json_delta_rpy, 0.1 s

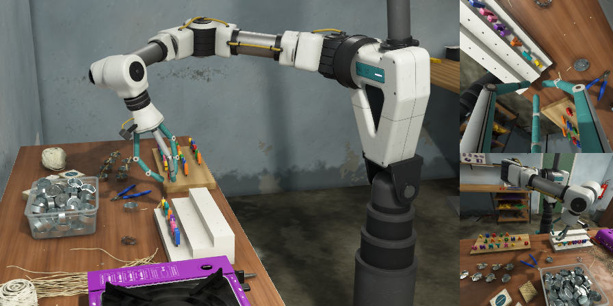R 538 -203 113, -34 -4 -94, 16 -99 -2, 29, tips 0 -21 199, 18 10 199, -19 10 199. Base. Camera 894 1190 647, -33 -89 -31, -94 35 0

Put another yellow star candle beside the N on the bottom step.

{"arm": {"position": {"x": -5.1, "y": -17.1, "z": -0.1}, "rotation": {"roll": 0.1, "pitch": 0.1, "yaw": -6.9}}}
